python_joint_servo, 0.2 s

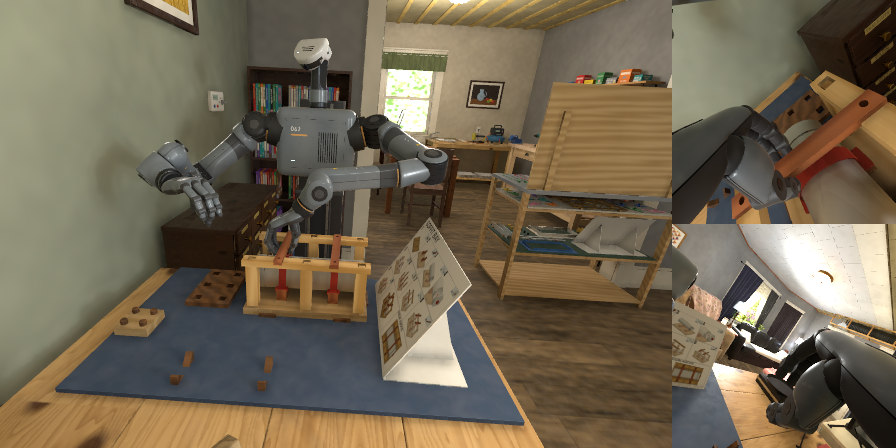R joints 16 45 -1 109 98 -53 -36, 603 -184 1053, 30 57 -77, 48 60 64, 32, tips 17 23 124, 26 71 125, 6 72 125, -15 71 121. L joints 61 49 -75 119 78 -47 -13, 436 -44 906, 0 0 -100, 3 100 0, 25, tips 17 -25 124, 25 -67 125, 6 -66 125, -14 -65 121. Torso joints 682. Base. Camera 1332 159 1322, -94 -5 -34, -7 100 5
right.servo_j([0.278, 0.788, -0.022, 1.894, 1.707, -0.933, -0.632])
right.gripper.move(0.032)
right.move_thumb(0.017, 0.023, 0.124)
right.move_index(0.026, 0.071, 0.125)
right.move_middle(0.006, 0.072, 0.125)
right.move_ring(-0.015, 0.071, 0.121)
left.servo_j([1.058, 0.864, -1.306, 2.084, 1.360, -0.823, -0.233])
left.gripper.move(0.025)
left.move_thumb(0.017, -0.025, 0.124)
left.move_index(0.025, -0.067, 0.125)
left.move_middle(0.006, -0.066, 0.125)
left.move_ring(-0.014, -0.065, 0.121)
torso.move(0.682)
base.move(0.000, 0.000, 0.000)

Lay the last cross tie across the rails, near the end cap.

right.servo_j([0.295, 0.813, -0.125, 1.842, 1.510, -0.840, -0.467])
right.gripper.move(0.031)
right.move_thumb(0.016, 0.023, 0.124)
right.move_middle(0.006, 0.072, 0.124)
left.servo_j([1.062, 0.870, -1.299, 2.094, 1.366, -0.827, -0.230])
left.gripper.move(0.038)
left.move_thumb(0.017, -0.019, 0.124)
left.move_index(0.026, -0.073, 0.125)
left.move_middle(0.006, -0.073, 0.125)
left.move_ring(-0.015, -0.073, 0.121)
